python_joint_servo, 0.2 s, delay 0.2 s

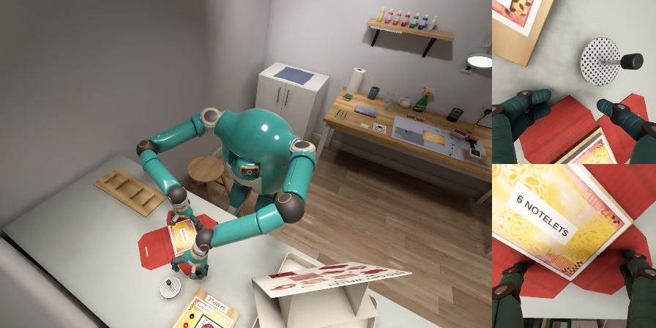R joints 84 51 -67 107 -96 91 -24, 425 -123 16, -13 -3 -99, 12 -99 1, 126, tips 0 -75 145, 12 74 147, -12 74 147. L joints 114 41 -109 81 -81 40 0, 609 30 27, 27 -26 -93, 40 -85 35, 60, tips 0 39 137, 12 -38 138, -12 -39 139. Torso joints 432. Base. Camera 857 366 981, -66 -32 -68, -50 86 7
right.servo_j([1.468, 0.890, -1.176, 1.861, -1.672, 1.596, -0.418])
right.gripper.move(0.126)
right.move_thumb(0.000, -0.075, 0.145)
right.move_index(0.012, 0.074, 0.147)
right.move_middle(-0.012, 0.074, 0.147)
left.servo_j([1.996, 0.708, -1.897, 1.410, -1.416, 0.694, -0.003])
left.gripper.move(0.060)
left.move_thumb(0.000, 0.039, 0.137)
left.move_index(0.012, -0.038, 0.138)
left.move_middle(-0.012, -0.039, 0.139)
torso.move(0.432)
base.move(0.000, 0.000, 0.000)

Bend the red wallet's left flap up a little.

right.servo_j([1.456, 0.885, -1.185, 1.848, -1.681, 1.586, -0.428])
right.gripper.move(0.117)
right.move_thumb(0.000, -0.073, 0.147)
right.move_index(0.012, 0.069, 0.149)
left.servo_j([2.008, 0.710, -1.889, 1.418, -1.406, 0.707, 0.007])
left.move_thumb(0.000, 0.039, 0.136)
left.move_index(0.012, -0.037, 0.138)
left.move_middle(-0.012, -0.039, 0.138)
